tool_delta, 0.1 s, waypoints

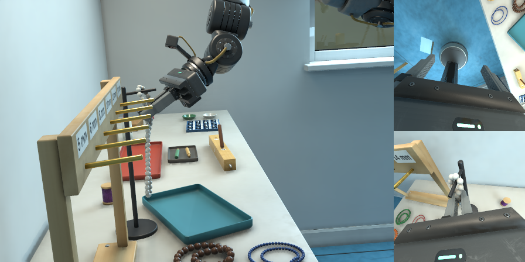R -114 187 937, -79 50 -36, -42 0 91, 9. L 411 31 788, 0 100 0, -74 0 67, 110. Camera 443, -1 24 97, 100 6 0

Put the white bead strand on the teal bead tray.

R479481457499500501492 L499499500500500500500
